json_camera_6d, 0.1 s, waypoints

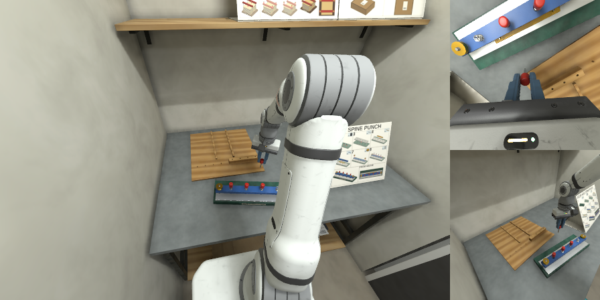R 173 48 758, 0 74 67, -93 -24 26, 17. Base. Camera 692, 0 -74 -67
{"arm": {"position": [0.173, 0.048, 0.758], "rotation": [-0.360, 0.627, -0.691, -0.933, -0.245, 0.263], "gripper": 0.017}, "base": [0.000, 0.000, 0.000]}

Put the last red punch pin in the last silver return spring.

{"arm": {"position": [0.231, 0.098, 0.695], "rotation": [-0.362, 0.621, -0.695, -0.932, -0.240, 0.271], "gripper": 0.009}, "base": [-0.001, 0.000, 0.000]}
